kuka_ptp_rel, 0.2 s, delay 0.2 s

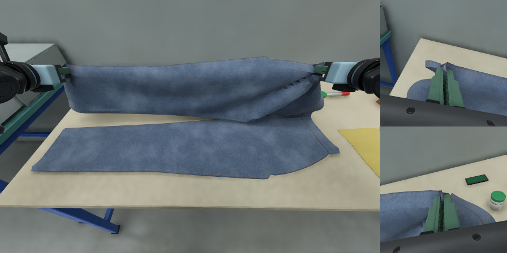R joints 68 56 -17 113 37 -65 33, 638 -402 238, 92 -2 -38, -2 -100 -1, 5. L joints 71 58 -23 107 38 -57 32, 663 410 222, 93 -1 -37, -1 -100 0, 4. Torso joints 379. Base. Head 0 48. Camera 203 0 460, 67 0 -74, 0 -100 0

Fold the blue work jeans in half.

R: GRIP(0.0)
L: GRIP(0.0)
